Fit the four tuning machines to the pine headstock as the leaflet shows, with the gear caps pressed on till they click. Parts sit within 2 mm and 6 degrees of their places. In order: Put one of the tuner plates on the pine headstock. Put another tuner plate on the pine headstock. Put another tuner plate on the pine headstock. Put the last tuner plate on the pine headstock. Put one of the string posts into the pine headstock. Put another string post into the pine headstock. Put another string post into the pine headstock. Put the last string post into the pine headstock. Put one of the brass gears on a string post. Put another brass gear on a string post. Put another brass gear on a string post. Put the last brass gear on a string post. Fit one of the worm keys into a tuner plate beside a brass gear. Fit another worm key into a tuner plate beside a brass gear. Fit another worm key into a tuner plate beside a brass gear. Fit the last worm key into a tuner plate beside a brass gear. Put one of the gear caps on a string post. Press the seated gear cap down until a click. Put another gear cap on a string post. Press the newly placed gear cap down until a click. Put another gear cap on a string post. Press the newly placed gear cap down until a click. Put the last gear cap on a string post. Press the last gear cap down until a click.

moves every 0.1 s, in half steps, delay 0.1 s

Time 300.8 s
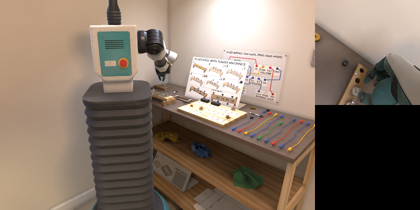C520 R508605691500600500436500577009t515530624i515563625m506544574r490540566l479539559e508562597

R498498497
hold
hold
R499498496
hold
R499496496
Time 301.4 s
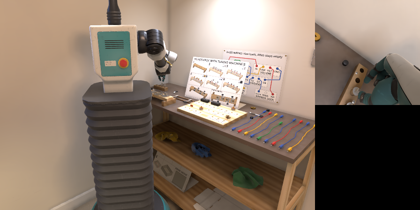C520 R508606690500600500436500577009t515530624i515563625m506544574r490540566l479539559e508562597

hold
hold
R501506494
R501516492
R501524492
R499520496
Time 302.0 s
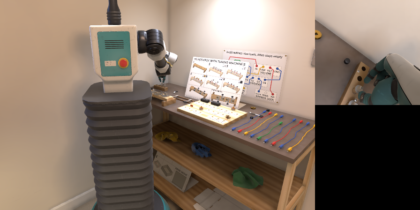C520 R509609690500600500436500577009t515530624i515563625m506544574r490540566l479539559e508564596

R498514497
R496506498
R498502497
hold
R499496498
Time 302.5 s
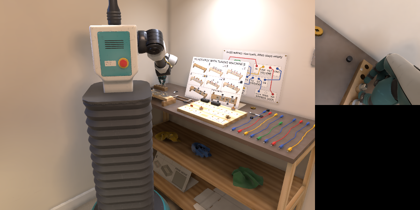C520 R509612690500600500436500577009t515530624i515563625m506544574r490540566l479539559e508564596

Rt500505500i500496500
hold
Rt500505500i500496500
Rt500505500i501496500
Rt500505500i501496500
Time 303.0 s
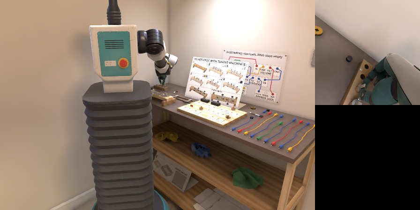C520 R509612690500600500436500577000t515536625i516559625m506544574r490540566l479539559e508563596

Rt500505500i501496500
Rt500502499i500498499
Rt500505498i500494498m500500499r500500499l500500499
Rt501510496i501490496m500500497r500500497l501500497
Rt501511496i502489496
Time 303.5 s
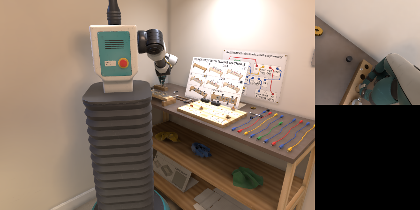C520 R509612690500600500436500577000t515538624i516557625m506544573r490540565l479539558e508563596

Rt501511496m500500497r500500497
Rm500500497r500500497l501500498
Rm500500497l501500498
Rm500500497r500500497l500500498
Rm500500497r500500497l500500498
hold
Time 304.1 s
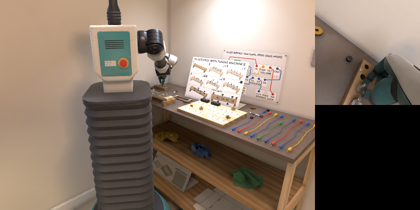C520 R509612690500600500436500577000t515538624i517556625m506544568r490540560l479539554e508563596

Rm500500497r500501497l500501498
hold
R498494497m500500497
hold
R499494496m500501498r500501499l500501499
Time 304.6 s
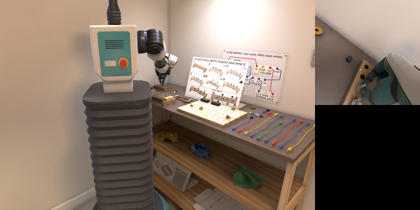C520 R509611690500600500436500577000t515538624i517556625m506544563r490541557l479540552e508564596

hold
hold
Rr499502499l500501500
R498480497
R498450497
R496424485
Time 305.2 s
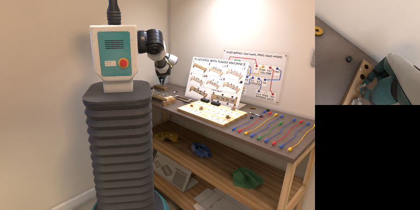C520 R509609690500600500436500577000t515538624i517556625m506545562r490543556l478542551e508564596

R494412464
R491426436
R489452412
R486478394
R484490386
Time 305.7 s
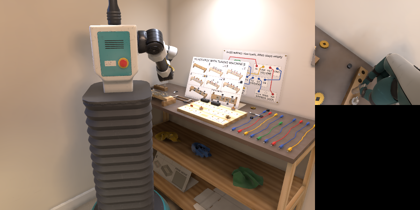C520 R507593676501600501436500577000t515538624i517556625m506545562r490543556l478542551e514576584

R483492381
R482494380498498501500
R482494380
R485494380
R485494380
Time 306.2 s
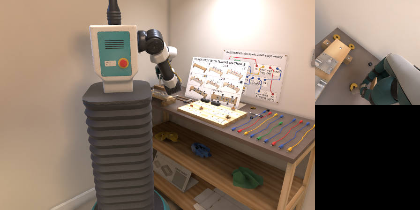C520 R503592647501600501436499576000t515538624i517556625m506545562r490543556l478542551e526587561

R484498383
R484508396t502510497
R486524424
R490530455
R492520483
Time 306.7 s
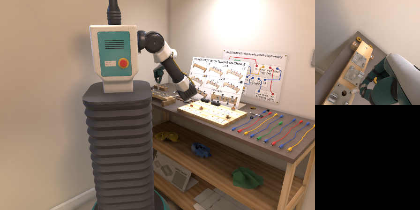C520 R501595622500600501435499576000t515538624i517556625m506545562r490543556l478542551e540586539

hold
hold
R498498501
hold
hold
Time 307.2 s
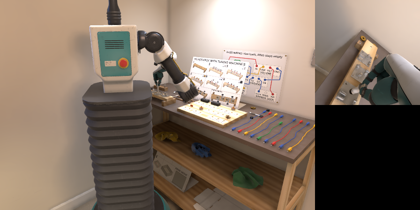C520 R500597621500600500435500576000t515538624i517556625m506545562r490543556l478542551e541586538

R497504500504502502500
R500510500509506505500
R499514498508506504500
R499512498
R496510501
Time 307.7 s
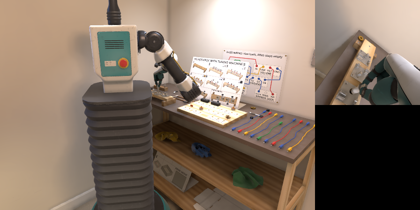C520 R501599621498600505438495578000t515538624i517556625m506545562r490543556l478542551e542586533

R496510501
hold
hold
R498498501
hold
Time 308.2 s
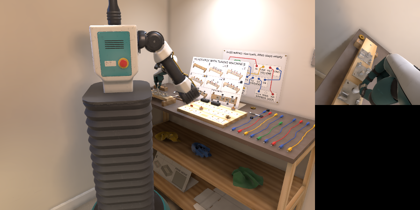C520 R501601621498600505438495578000t515538624i517556625m506545562r490543556l478542551e541586532

hold
hold
hold
R494498502
hold
hold
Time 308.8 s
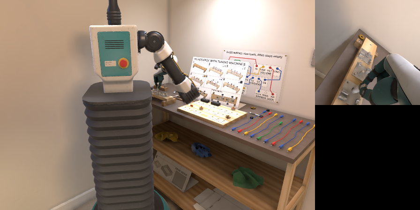C520 R500601621498600505438495578000t515538624i517556625m506545562r490543556l478542551e540587533

hold
R498510501
R498524501
R496530501
R496528501
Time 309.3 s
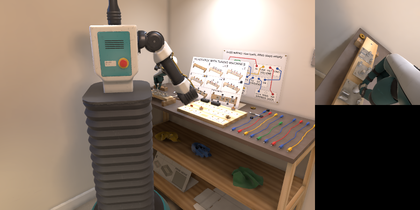C520 R500604622498600505438495578000t515538624i517556625m506545562r490543556l478542551e537589531

R497522500
R497518500
R498510501
R498504501t502508497i501492497
R497500500t500503499i500497499
